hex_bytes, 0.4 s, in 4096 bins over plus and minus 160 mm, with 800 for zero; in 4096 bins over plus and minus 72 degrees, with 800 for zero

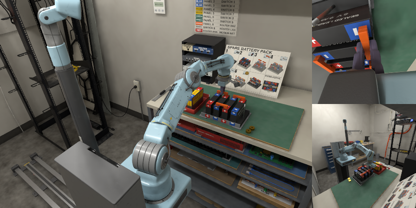R 336 708 1169, 0 100 0, 61 0 80, 10. Base. Camera 836, -5 54 84, 100 9 0

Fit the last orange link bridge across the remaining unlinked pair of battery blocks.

8087FD8A5800800800FFF800800800
